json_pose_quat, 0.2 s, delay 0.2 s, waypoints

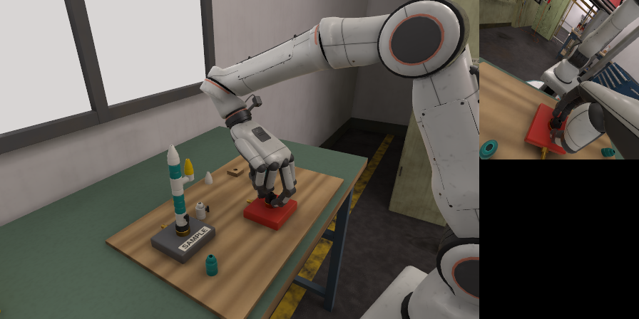R 471 70 888, -1 0 -100, -99 -12 1, 28, tips 19 42 176, 34 92 178, 9 92 177, -15 61 79, -31 60 72. Camera 34 520 1290, 70 -57 -43, -64 -77 -2
{"arm": {"position": [0.471, 0.070, 0.888], "rotation": [0.004, 0.749, -0.663, -0.002], "gripper": 0.028, "thumb": [0.019, 0.042, 0.176], "index": [0.034, 0.092, 0.178], "middle": [0.009, 0.092, 0.177], "ring": [-0.015, 0.061, 0.079], "little": [-0.031, 0.060, 0.072]}}

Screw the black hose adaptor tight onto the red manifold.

{"arm": {"position": [0.472, 0.071, 0.889], "rotation": [0.002, 0.897, -0.442, 0.000], "gripper": 0.040, "thumb": [0.020, 0.036, 0.176], "index": [0.034, 0.097, 0.178], "middle": [0.009, 0.097, 0.178], "ring": [-0.014, 0.057, 0.089], "little": [-0.030, 0.056, 0.083]}}
